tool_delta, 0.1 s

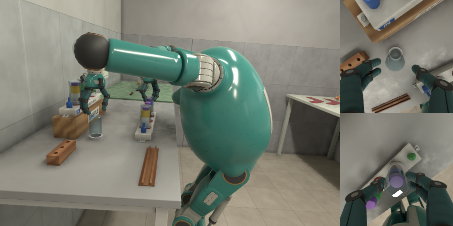R -93 257 1142, 0 100 0, 65 0 76, 42, tips 0 -30 145, 12 29 146, -12 30 146. L -290 254 868, 0 100 0, 57 0 82, 66, tips 0 42 145, 12 -41 147, -12 -41 146. Base. Camera 386, 2 28 96, 100 -7 0

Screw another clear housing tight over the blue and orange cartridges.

R502500502500500556485t500519494i500486496m500485496 L500500500500500500501t500500500i500500500
